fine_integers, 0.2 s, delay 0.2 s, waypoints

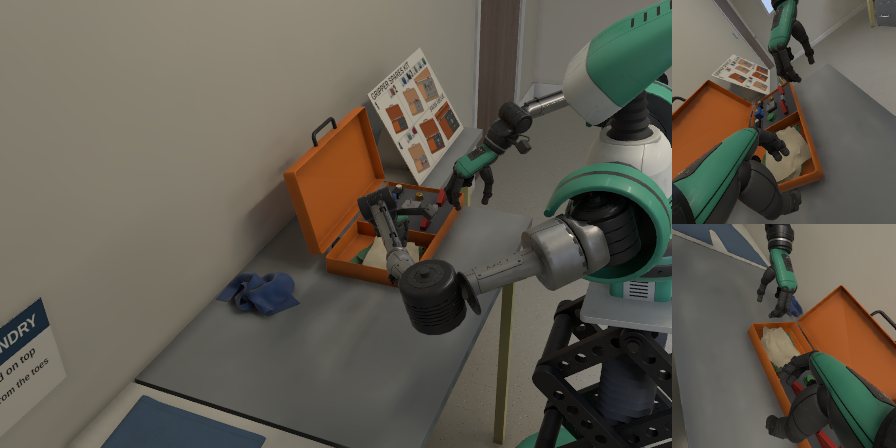R 383 -212 938, 0 0 -100, 81 58 0, 52, tips 15 13 125, 24 81 126, 6 80 125, -10 40 66, -21 39 59. L 484 10 912, 1 -8 -100, -20 98 -8, 51, tips 15 -14 124, 23 -80 125, 6 -80 125, -10 -40 66, -21 -39 60. Base. Camera -54 1327 1838, 40 -76 -51, -90 -43 -6
38347,-21206,93801,-14377,-27918,-21,5218,1529,1349,12462,2357,8092,12582,612,8042,12539,-997,3999,6639,-2096,3901,5942,48371,970,91209,3214,-31204,1191,5058,1489,-1439,12412,2349,-7984,12519,638,-8009,12527,-974,-4010,6639,-2064,-3924,5976,0,0,0

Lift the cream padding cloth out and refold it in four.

38348,-21213,93794,-14373,-27918,-23,5240,1526,1348,12463,2359,8071,12581,617,8098,12531,-985,4025,6691,-2149,3895,5901,48491,-4100,89389,3239,-31211,1058,5034,1483,-1481,12414,2349,-7974,12519,638,-7942,12527,-982,-4089,6591,-2116,-3901,5942,0,-51,-2
